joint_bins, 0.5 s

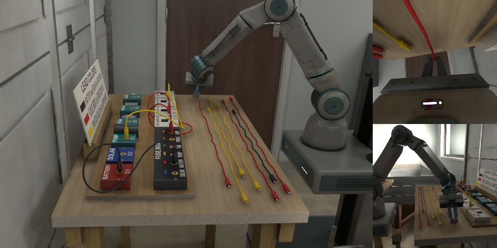R joints 11 28 -11 110 -67 48 -52, 497 -331 823, -4 -78 -63, 99 -9 6, 11. Torso joints 330. Base. Camera 672 1223 1266, -8 -93 -36, -100 7 3

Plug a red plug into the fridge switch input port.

148 113 145 94 203 142 101 0 128 128 128 128
